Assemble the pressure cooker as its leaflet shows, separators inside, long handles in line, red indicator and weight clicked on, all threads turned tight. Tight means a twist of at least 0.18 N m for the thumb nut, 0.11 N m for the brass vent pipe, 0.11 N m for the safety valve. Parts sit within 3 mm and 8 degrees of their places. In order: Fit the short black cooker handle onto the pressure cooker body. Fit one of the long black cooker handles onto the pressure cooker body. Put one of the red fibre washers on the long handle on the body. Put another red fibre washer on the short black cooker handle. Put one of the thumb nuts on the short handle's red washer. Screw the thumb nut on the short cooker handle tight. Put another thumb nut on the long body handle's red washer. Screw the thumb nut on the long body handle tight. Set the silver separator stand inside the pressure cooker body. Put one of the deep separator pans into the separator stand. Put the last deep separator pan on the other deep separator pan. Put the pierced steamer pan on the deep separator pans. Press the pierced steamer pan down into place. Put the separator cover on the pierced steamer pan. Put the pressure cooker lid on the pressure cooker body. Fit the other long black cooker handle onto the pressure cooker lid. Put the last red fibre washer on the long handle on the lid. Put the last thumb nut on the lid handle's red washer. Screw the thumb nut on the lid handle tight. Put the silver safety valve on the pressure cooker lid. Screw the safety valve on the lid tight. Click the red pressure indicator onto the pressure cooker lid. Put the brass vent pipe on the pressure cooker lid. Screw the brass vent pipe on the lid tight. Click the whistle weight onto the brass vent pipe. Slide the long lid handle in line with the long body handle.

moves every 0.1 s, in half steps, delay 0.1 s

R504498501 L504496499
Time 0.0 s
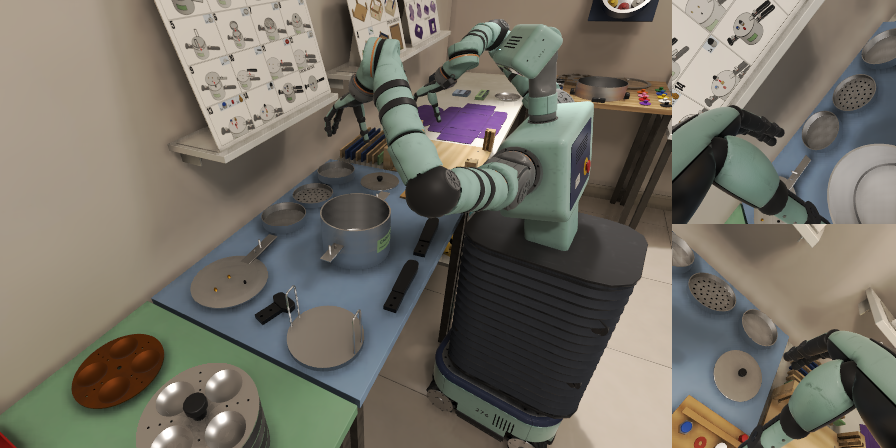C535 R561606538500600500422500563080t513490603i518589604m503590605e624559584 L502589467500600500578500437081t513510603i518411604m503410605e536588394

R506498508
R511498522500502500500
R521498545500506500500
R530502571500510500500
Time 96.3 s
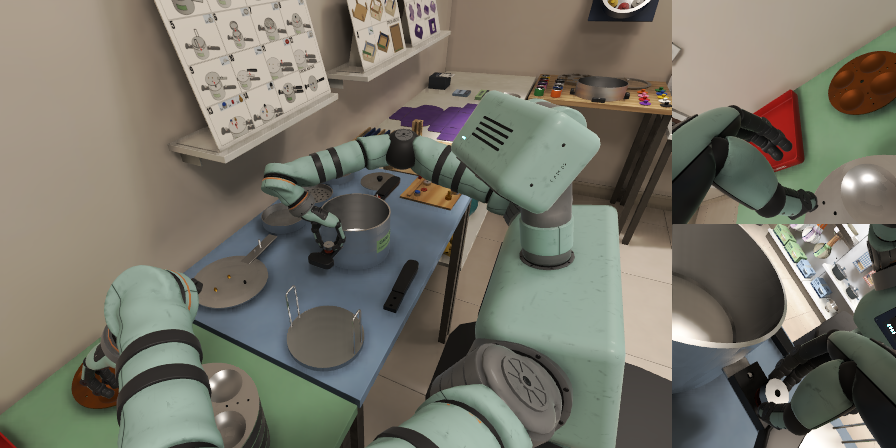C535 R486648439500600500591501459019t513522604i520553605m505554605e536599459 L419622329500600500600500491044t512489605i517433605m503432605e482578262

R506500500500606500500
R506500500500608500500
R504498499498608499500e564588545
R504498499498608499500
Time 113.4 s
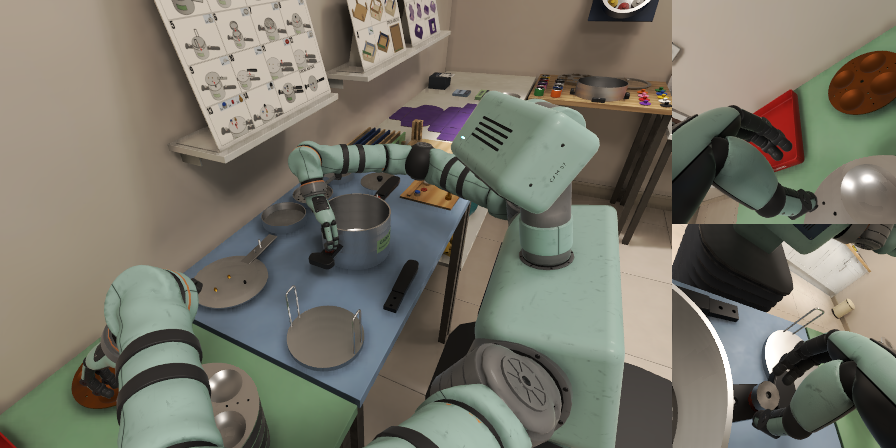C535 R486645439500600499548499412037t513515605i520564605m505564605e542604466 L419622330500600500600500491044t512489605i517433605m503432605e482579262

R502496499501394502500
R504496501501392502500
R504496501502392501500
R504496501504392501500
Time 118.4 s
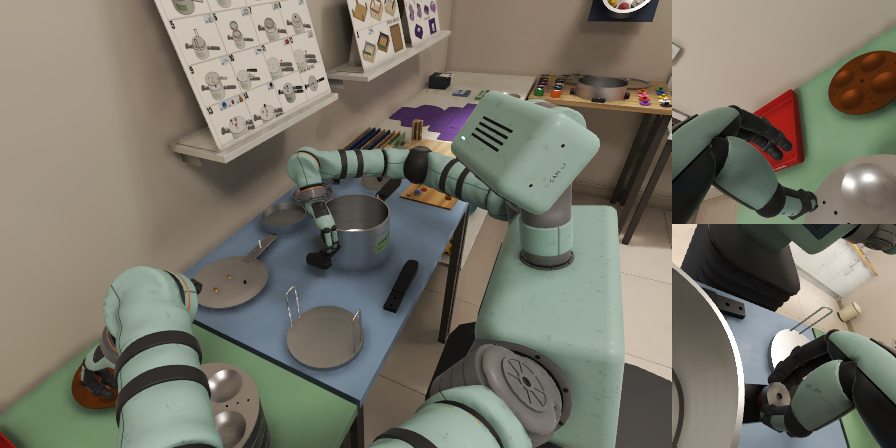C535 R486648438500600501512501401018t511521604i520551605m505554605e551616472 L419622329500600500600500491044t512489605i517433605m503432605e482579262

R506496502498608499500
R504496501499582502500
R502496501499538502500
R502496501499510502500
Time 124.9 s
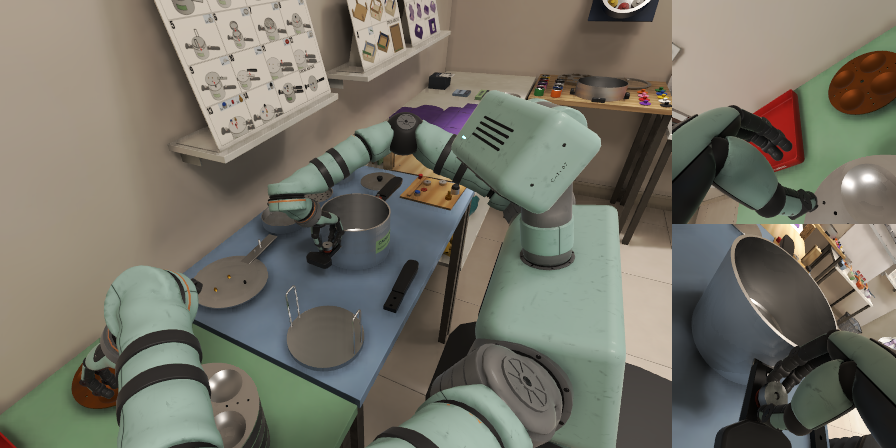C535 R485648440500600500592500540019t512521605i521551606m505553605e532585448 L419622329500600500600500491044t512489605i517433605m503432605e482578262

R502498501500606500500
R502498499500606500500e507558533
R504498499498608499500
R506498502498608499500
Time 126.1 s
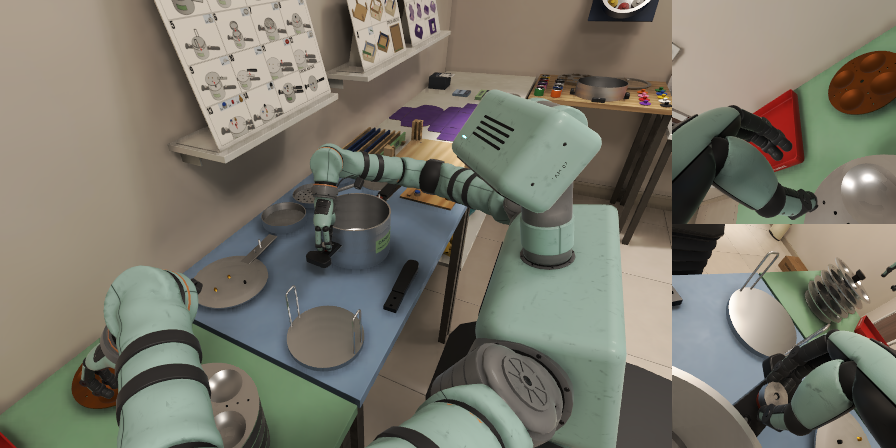C535 R485648439501600500459500409019t512521605i521551606m505553605e560626476 L419622329500600500600500491044t512489605i517433605m503432605e482578262

R502496501499510502500
hold
Rt503511497i498492497
Rt501506499i499496499m500497499
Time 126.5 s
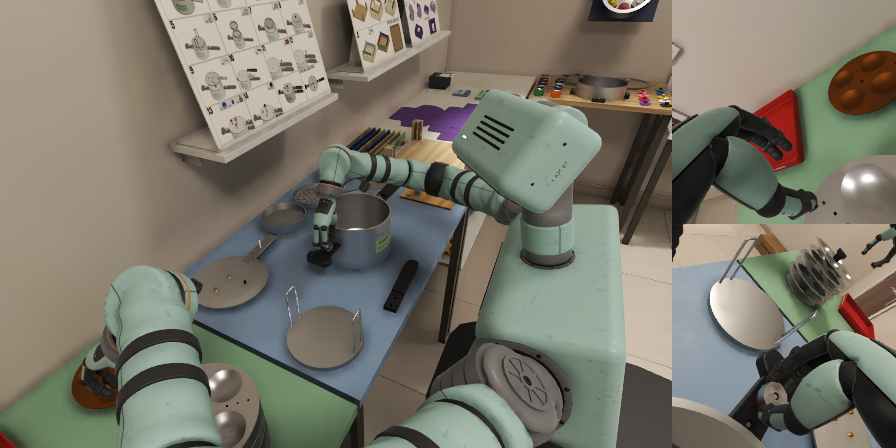C535 R485648440500600499455500411019t512520605i521551606m505553605e561626476 L419622330500600500600500491044t512489605i517433605m503432605e482578262

Rt499500500i500500501m500501500
Rt500499500i500501500
Rt500499500i500502500m500502500
Rt500498500i500502499m500502500
Rt500497500i500503500m500503500
Rt500497500i500503500m500503500
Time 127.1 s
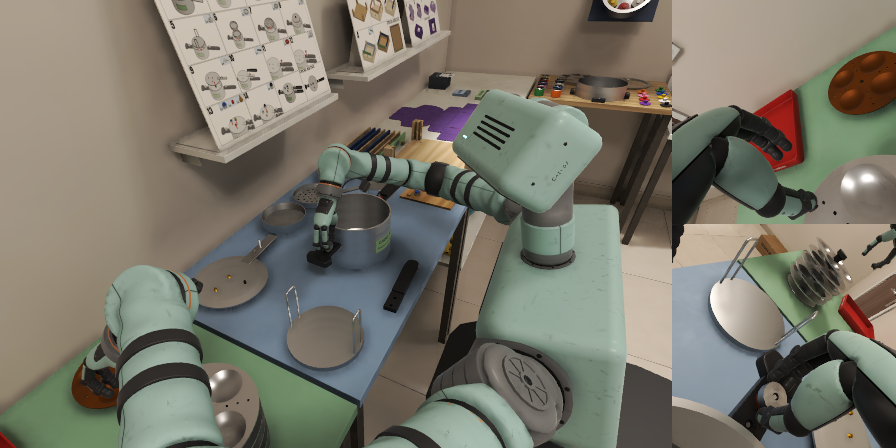C535 R485648440500600500455500411025t512518605i521554606m505556605e561626476 L419622330500600500600500491044t512489605i517433605m503432605e482578262

Rt500499500i500505500
Rt501502500
Ri499503500
R504494501500474500500t501498500i499506500m500505500
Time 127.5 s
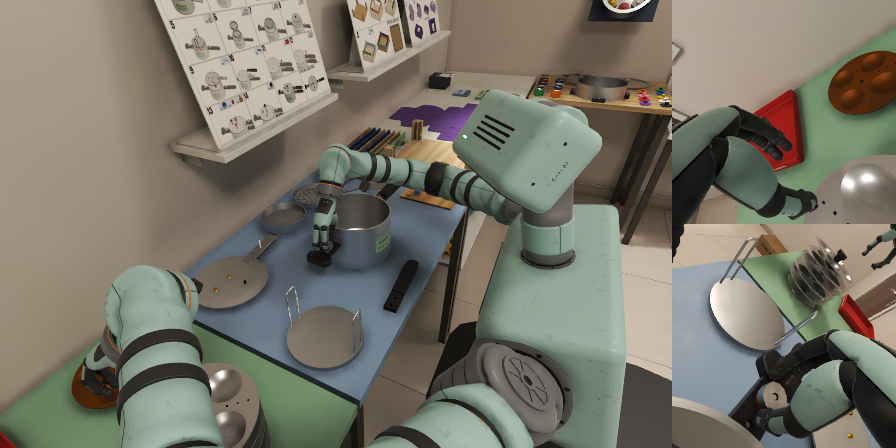C535 R485648440500600500455500411028t512518605i521559606m505558605e561626476 L419622330500600500600500491044t512489605i517433605m503432605e482578262

R504488501500430500500m500506500
R501482502500404500500
R499478502499394502500
R500482500499392502500
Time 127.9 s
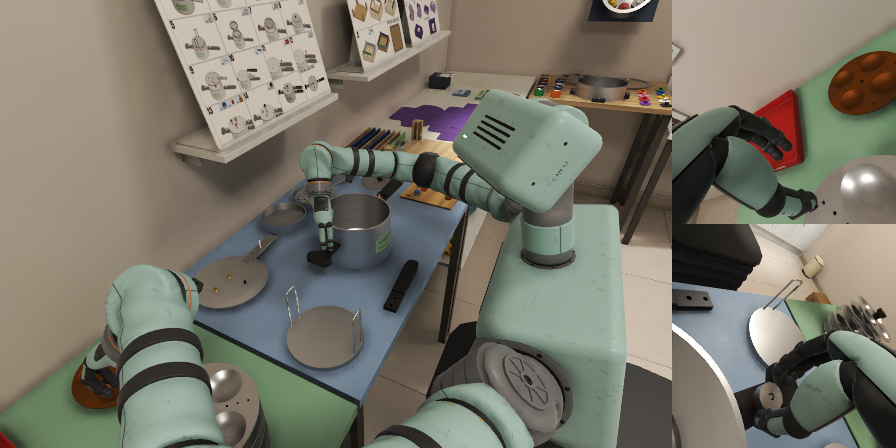C535 R485645440500600499519499402036t513515605i520564606m505564605e549613471 L419622330500600500600500491044t512489605i517433605m503432605e482578262

R502488501502394501500
R504494501502394501500
R504496501501394502500
R502496501501394502500
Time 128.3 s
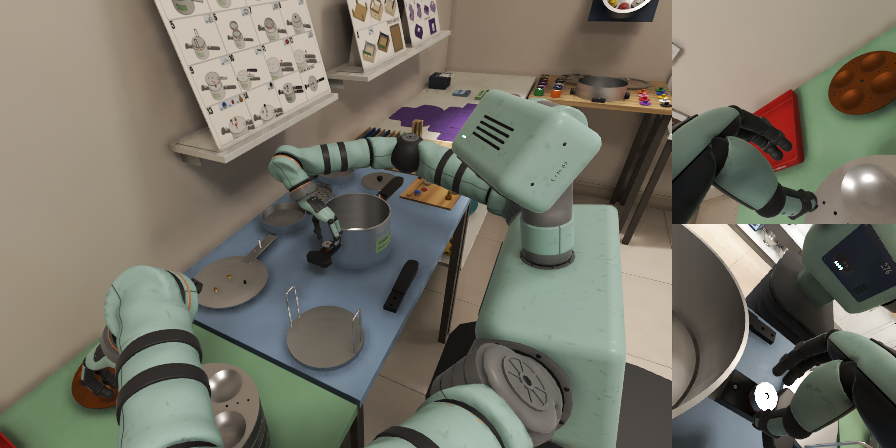C535 R485644440499600499585500447036t512515605i520564606m505564605e536596458 L419622329500600500600500491044t512489605i517433605m503432605e482578262

R502496501502392501500
R504496501504392501500
R506496502504392501500
R506496502502392501500e506464487
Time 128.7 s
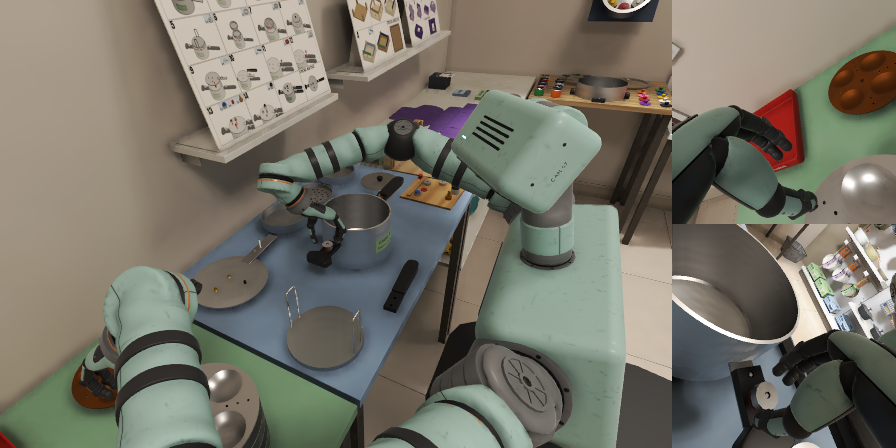C535 R485644441500600499593501536036t512515605i520564606m505564605e532584448 L419622329500600500600500491044t512489605i517433605m503432605e482578262

R504498501502392501500
R502498501500394500500
R502496501500394500500
R504496501499394502500
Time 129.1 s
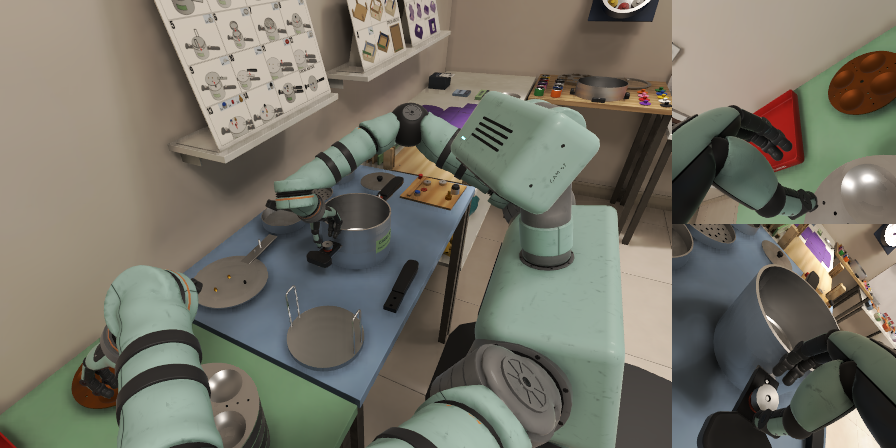C535 R485644441500600500545500589036t512515605i520564606m505564605e537576450 L419622329500600500600500491044t512489605i517433605m503432605e481579262

R504498501499394502500e544492545
R502502501499394502500
R501508502499394502500
R502514501500396500500
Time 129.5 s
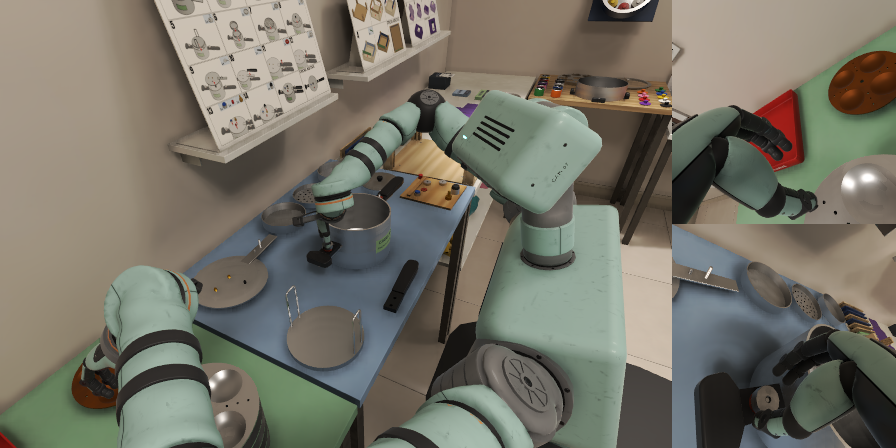C535 R485645440500600500465500594036t513515605i520564606m505564605e549575461 L419622329500600500600500491044t512489605i517433605m503432605e482578262

R502514501498396499500
R504510501498420501500t500507500i500494500m500495500
R504502501498462501500
R501498502498492501500t500507500i500493500m500495500
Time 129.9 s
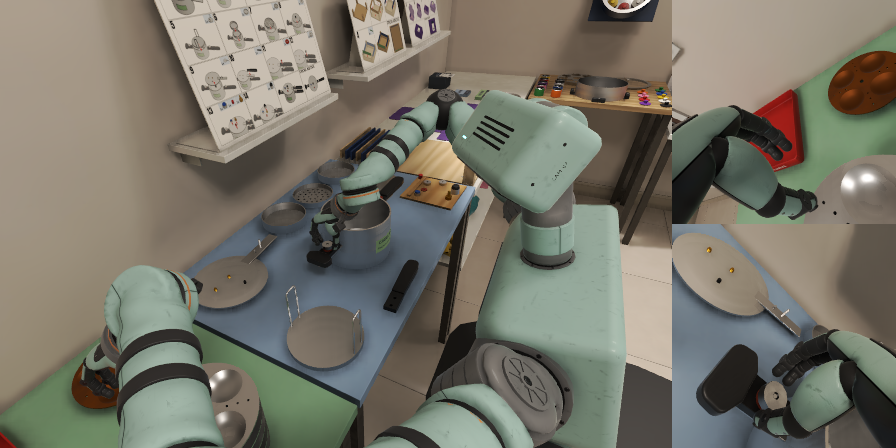C535 R485648440500600501419500559029t513519605i520560606m505561605e559578470 L420622330500600500600500491044t512489605i517433605m503432605e482578262

Rt500506500i500493500m500495500
R502498501t500501500i500493500m500495500
Ri500493499m500495500
Ri500498499m500495500
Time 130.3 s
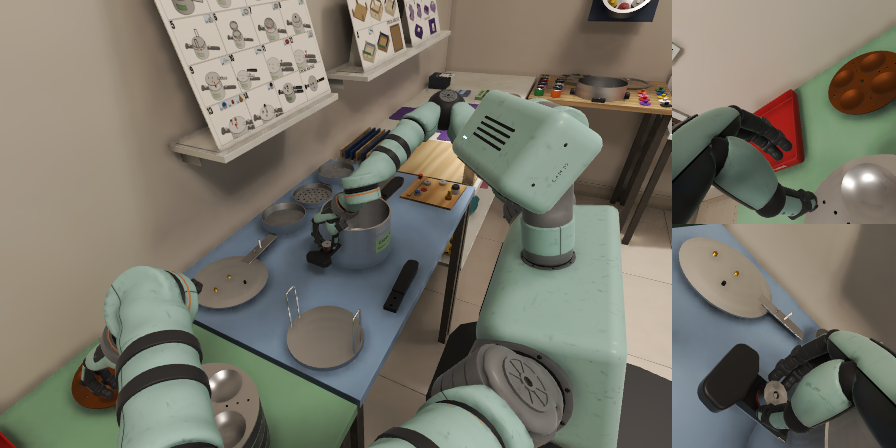C535 R485648440500600500420500560022t512520605i520553606m505555605e560579471 L419622329500600500600500491044t512489605i517433605m503432605e481578262

Rm500495500
Rm500495500
Rt501507498i499496499m500499499
Rt501511497i499494499m500497498
Rt501512498
R502498501500522500500t501511498i499494499m500496498
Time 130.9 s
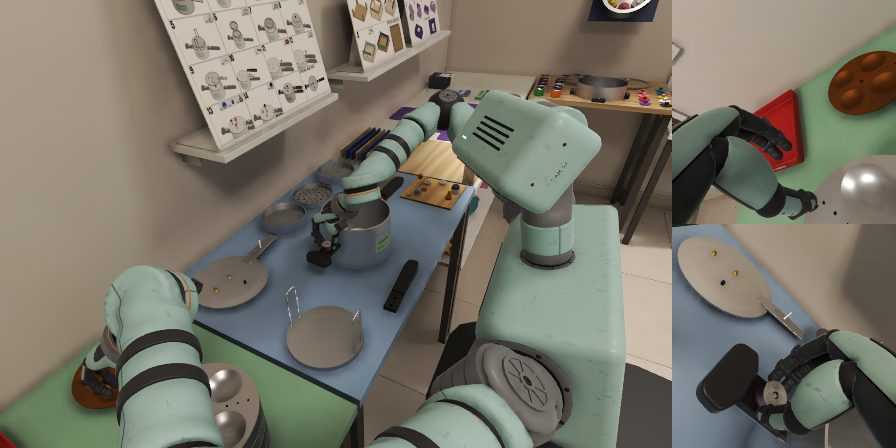C535 R485648440500600500420500560020t512521604i520553606m505554605e560579471 L419622329500600500600500491044t512489605i517433605m503432605e482578262

R502498501500562500500
R502498501500590500500i499494498
R502498501501598498500t502512497i499493498m500495498
R502498501501600498500t502513497
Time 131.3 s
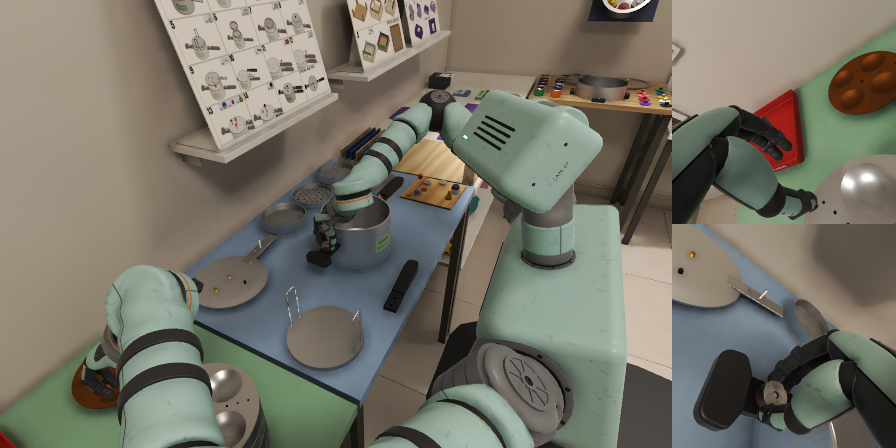C535 R485648440500600499458501591019t511521605i520553606m505553605e548576462 L419622329500600500600500491044t512489605i517433605m503432605e481578262

R502498501502598499500t503514497i499493498
R502498501502598499500
R502498499502600501500
R502498499502600501500t504514497m500494498
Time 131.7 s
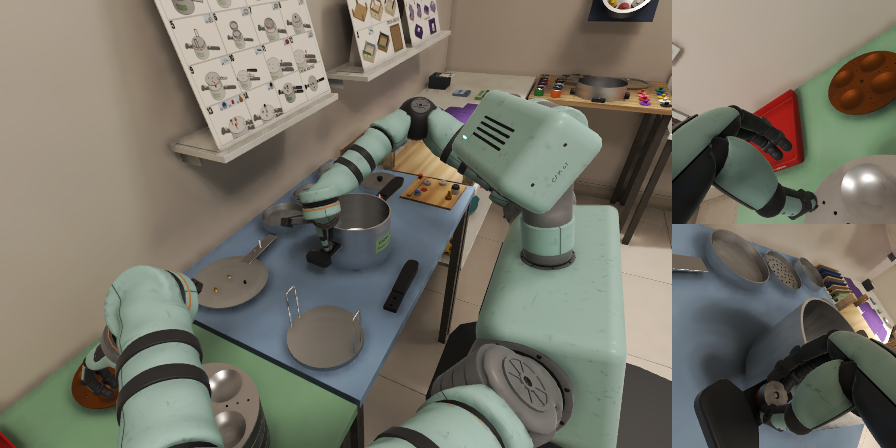C535 R485648441500600499532500595019t511521605i521552606m505554605e537578452 L419622329500600500600500491044t512489605i517433605m503432605e481578262

R502498501500598500500e467534476
R502498501500598500500
R502498501500598500500
R502498501500598500500t505512496i498491497
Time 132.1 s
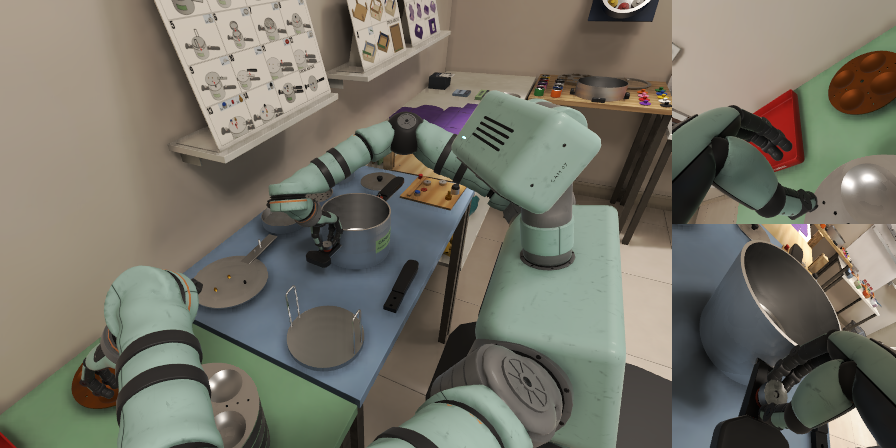C535 R485648441500600500588500547019t511522605i521553606m505554605e531585448 L419622329500600500600500491044t512489605i517433605m503432605e482578262

R504498499500598500500
R504498499500598500500
R504498499498598499500e515560542
R504496501498574499500
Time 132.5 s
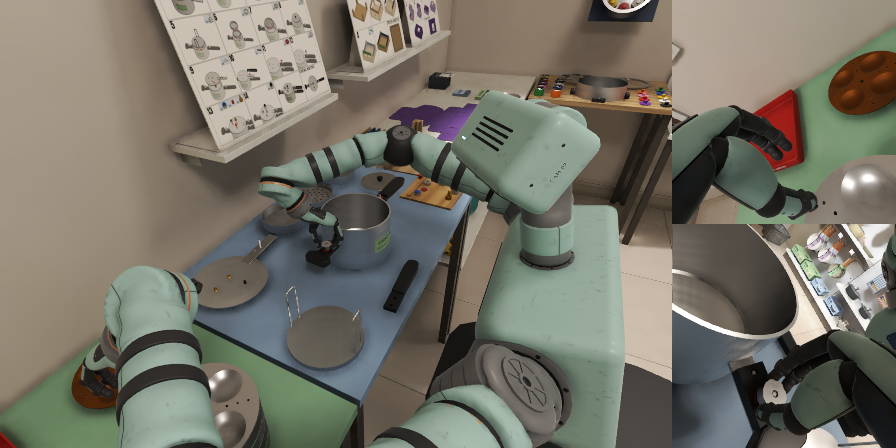C535 R485648440500600500596500474019t513521604i521553606m505553605e533595455 L419622329500600500600500491044t512489605i517433605m503432605e482578262

R506496502500536500500
hold
R504496501500500500500
hold
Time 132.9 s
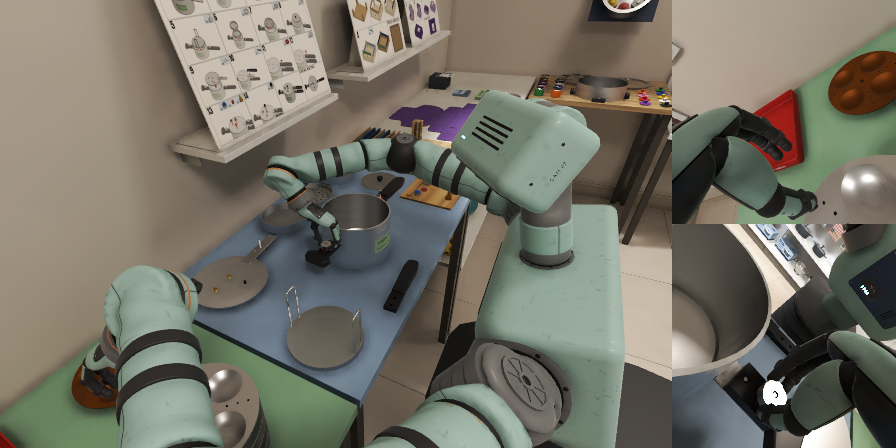C535 R485648440500600500587500450019t513521604i521552605m505553605e535598457 L419622329500600500600500491044t512489605i517433605m503432605e482578262

hold
Rt504521494i497489496m499492496
Rt504528490i497486494m499489494
R504496499500502500500i497485494
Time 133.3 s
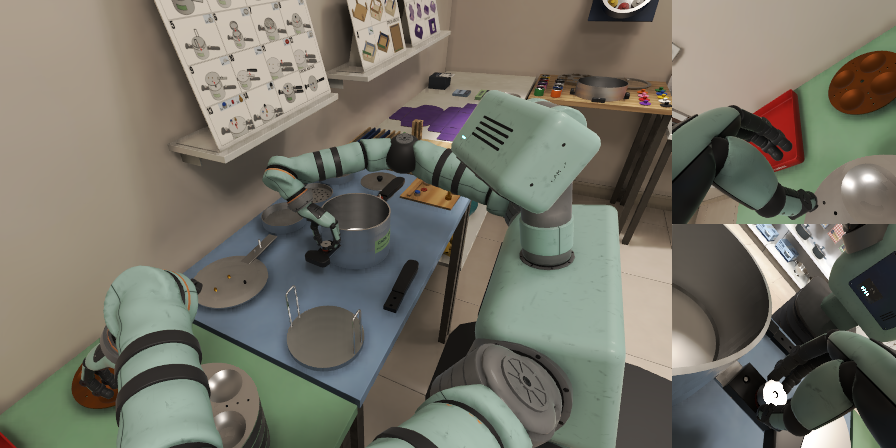C535 R485648441500600500587500450018t512522604i520552605m505552605e535598457 L419622329500600500600500491044t512489605i517433605m503432605e482578262

R504496499500510500500t505528490m500489495
R504498499500548500500
R504498499500588500500
R506498500500604500500
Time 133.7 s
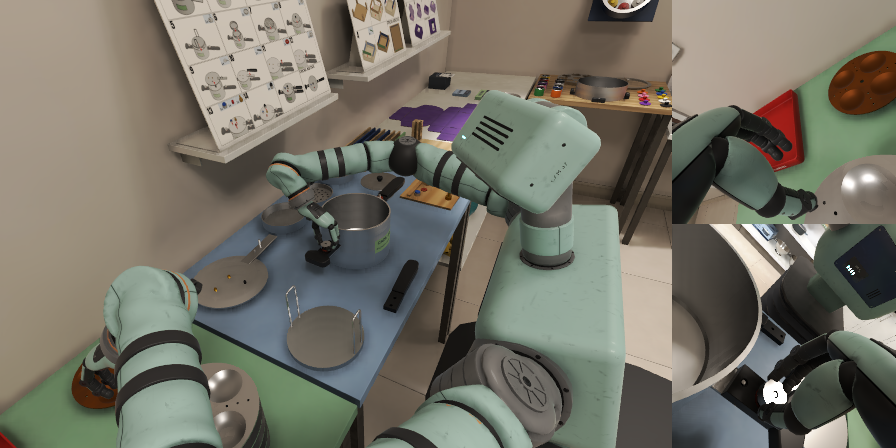C535 R485648440500600500564500423017t512522604i521552605m505552605e539605463 L419622329500600500600500491044t512489605i517433605m503432605e482578262

R504498499500608500500
R504498501498610499500e569586544
R504498501498610499500
R502498501498612499500
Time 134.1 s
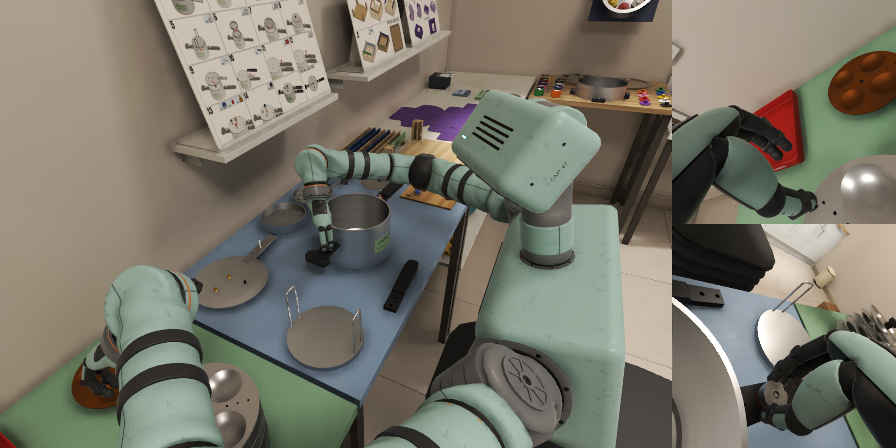C535 R485648440501600501487501401017t508522604i521552605m505553605e554622473 L419622329500600500600500491044t512489605i517433605m503432605e482578262

R502498501498604501500t511527490m499487494
R502496501498564501500
Rt515527490i497487495m499486494
R502498499t510524492i498490497m499486494
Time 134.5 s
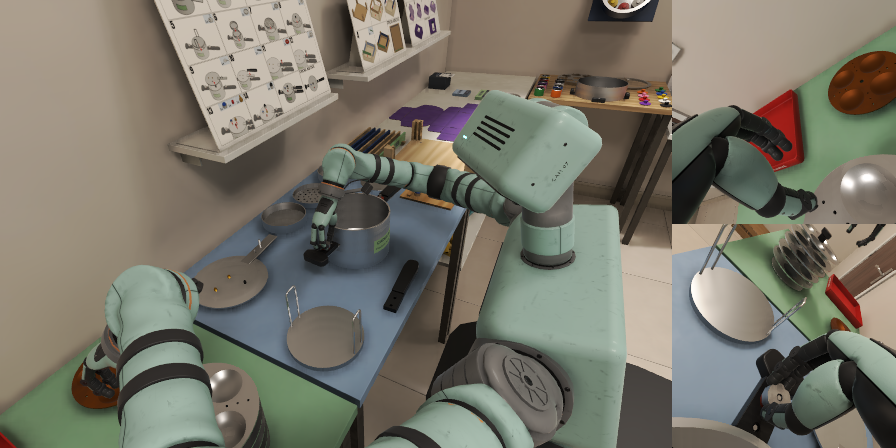C535 R484648440500600500441500419016t512523604i520549604m505555605e562629476 L420622330500600500600500491044t512489605i517433605m503432605e482578262

Rt507525490i498490496m499485493
Rt506526490i498489496
hold
hold
R504498499500502500500
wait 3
R504496501t504520493i498493497m500488495
Rt501507498i499497499m500496498
Rt500499500i500501500m500501500
Rt500499500i500501500m500501500
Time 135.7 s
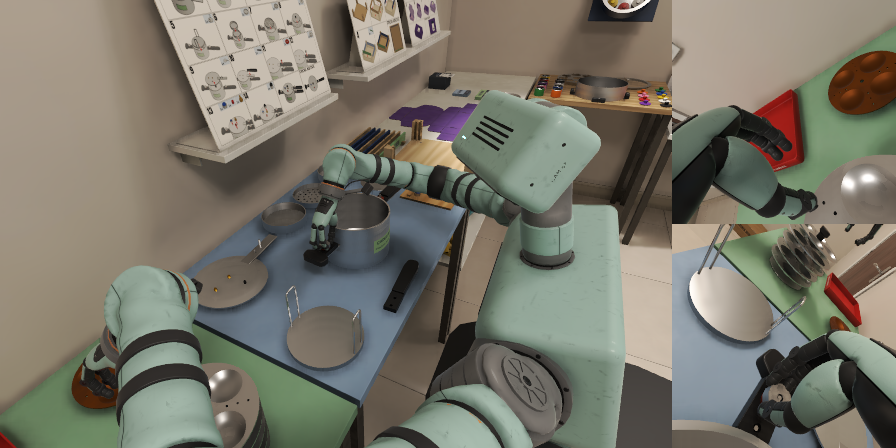C535 R485648440500600499441500419017t512522604i521550605m504556605e563629476 L419622329500600500600500491044t512489605i517433605m503432605e482578262

Rt501498500i500502500m500501500
Rt501498500i500502500m500502500
Rt501495500i500507500m500505500
Rt500496500i500509500m501506500
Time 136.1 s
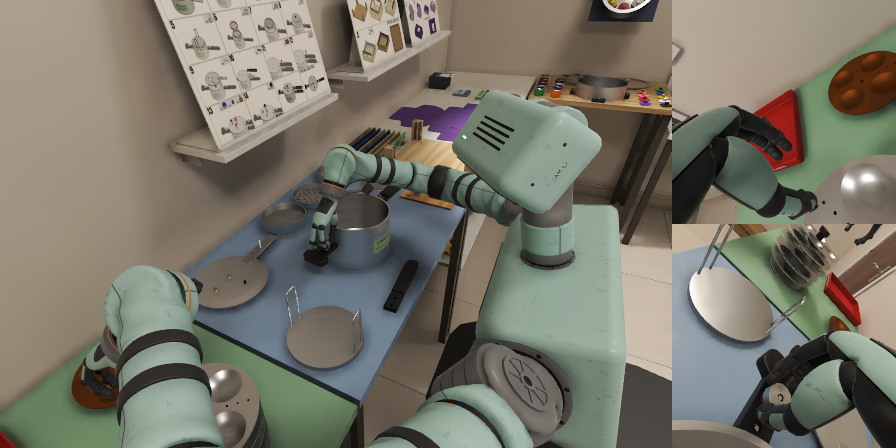C535 R485648440500600499441500419023t513520604i521553605m504559605e563629476 L419622329500600500600500491044t512489605i517433605m503432605e482578262

Rt500498500m501504500
Ri499504500m501500500
R502496499t500498500i499504500m501500500
R502490499t500497500i499504500m500502500
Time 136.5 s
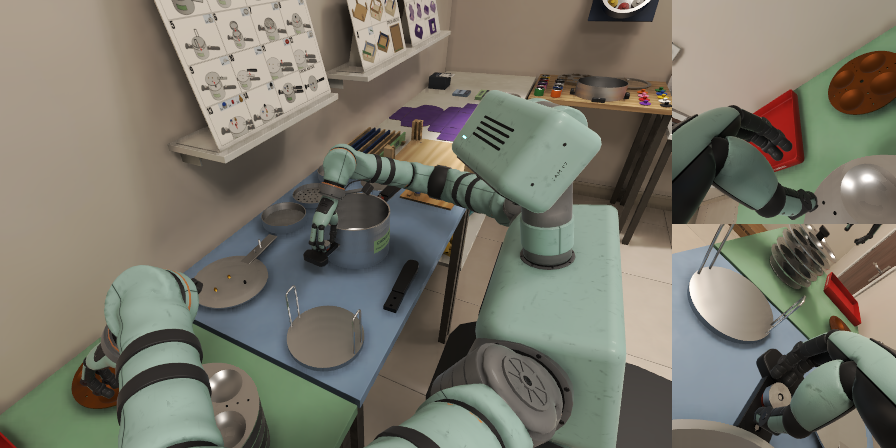C535 R485648440500600499441500419031t513518604i520560605m505562605e563629476 L419622330500600500600500491044t512489605i517433605m503432605e482578262

R504482499
R504472501m500502500
R502464501
R502458499
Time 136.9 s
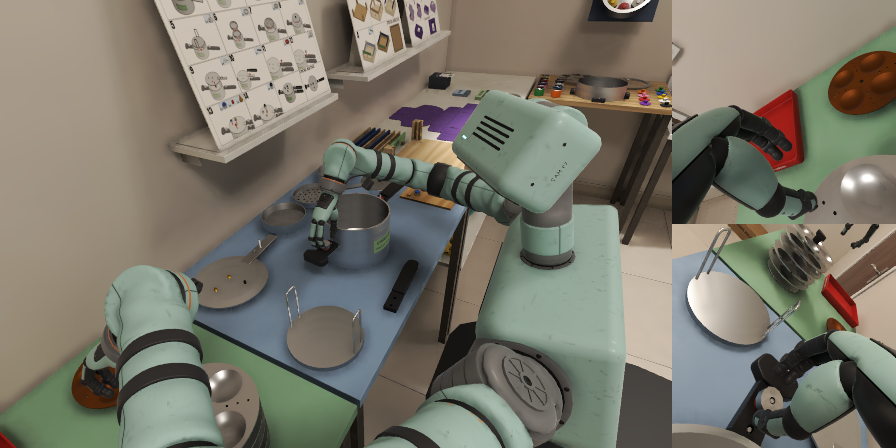C535 R485643440500600499441500419036t513515604i520564605m505564606e562626477 L419622330500600500600500491044t512489605i517433605m503432605e482578262

R502460499
R502474501
hold
hold
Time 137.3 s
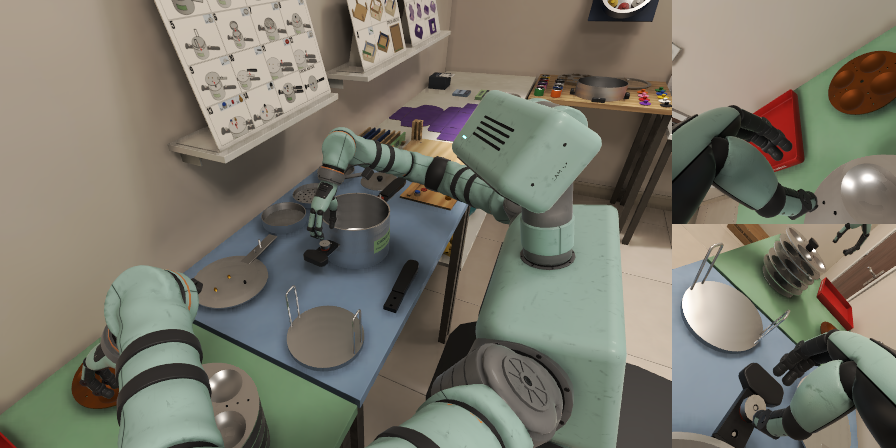C535 R485638440500600499441500419036t513515604i520564605m505564606e561623477 L419622330500600500600500491044t512489605i517433605m503432605e482578262

hold
hold
R512490510500492500500t500498500i500502500m500502500
R525482523500484500500
R542480543499472502500m500501500
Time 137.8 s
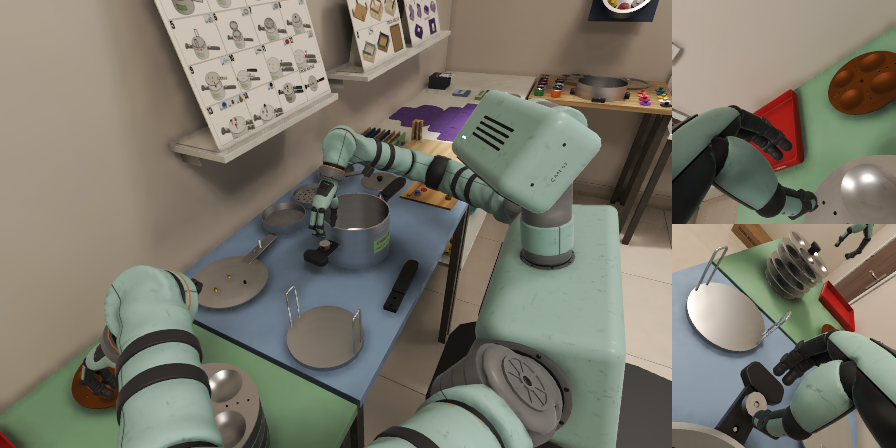C535 R487636443500600500446500416039t513514604i520565605m505565606e562621478 L419622329500600500600500491044t512489605i517433605m503432605e482578262

R558482562499460502500
R567488572500452500500
R572492576501450498500
R572496576501450498500
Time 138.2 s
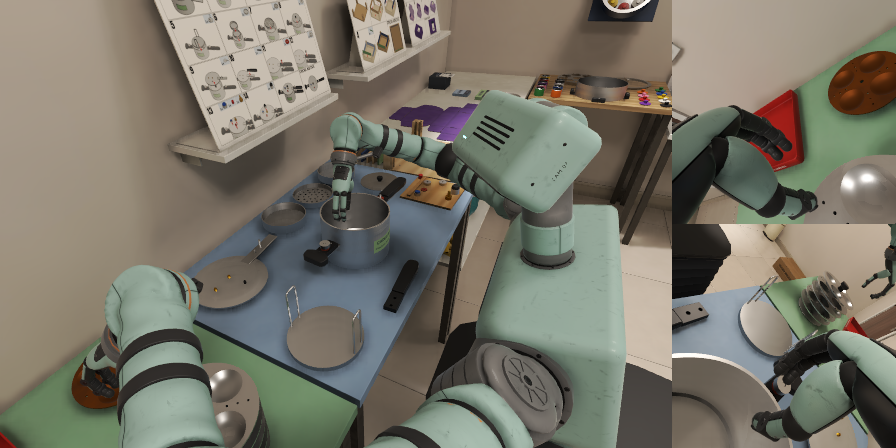C535 R501634458500600499477499403040t513513604i520566605m505566606e572614482 L420622330500600500600500491044t512489605i517433605m503432605e482578262

R570500575500450500500
R572502576500450500500
R572504576502450499500
R572506576502450499500
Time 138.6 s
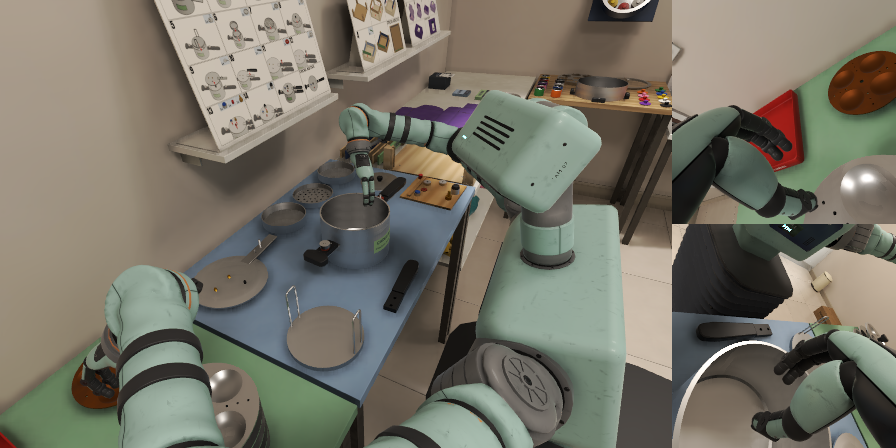C535 R516635475499600499515499401040t513513604i520566605m505566606e579604484 L420622330500600500600500491044t512489605i517433605m503432605e482578262

R572508576502450499500
R570510575502450499500
R570510575502450499500e505444491
R571510574502450499500e499442487 Le498494506
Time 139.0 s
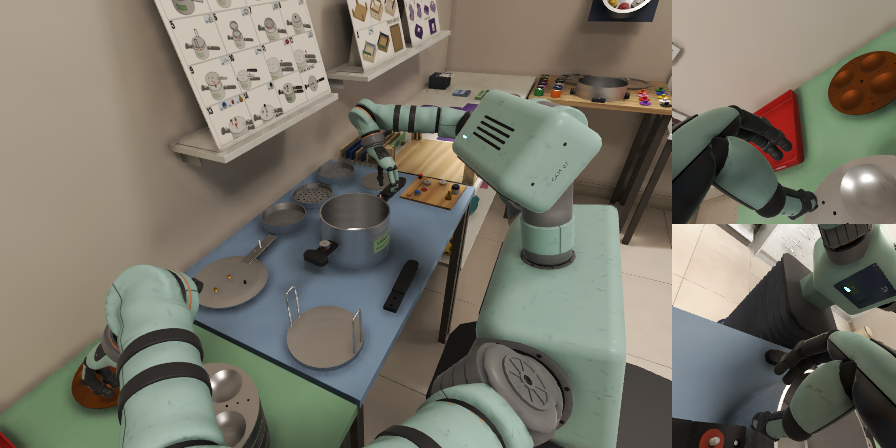C535 R531637492499600499551500414040t513513604i520566605m505566606e583593482 L419622330500600500600500491044t512489605i517433605m503432605e482578262

R572512576502450499500e500454485
R572514576502450499500
R572512576502450499500
R572516576502448499500
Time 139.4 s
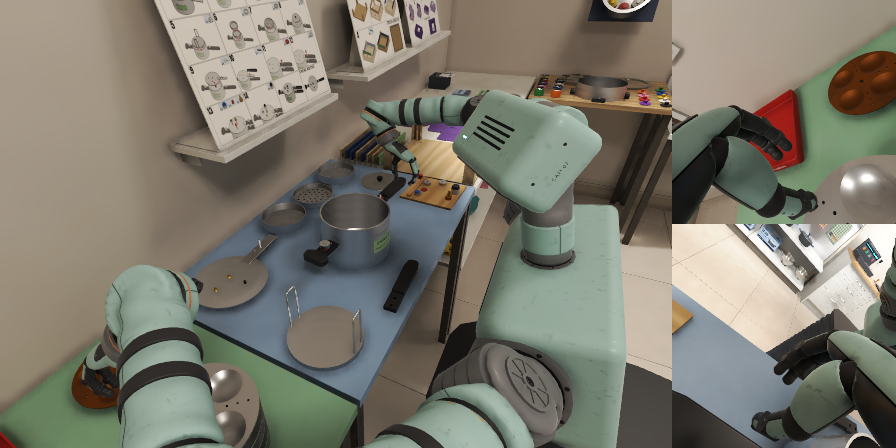C535 R547641509499600499579500439040t513513604i520566605m505566606e585585481 L419622330500600500600500491044t512489605i517433605m503432605e482578262

R572516576502448499500
R572516576504450499500
R572520576504450501500
R571522574502448501500
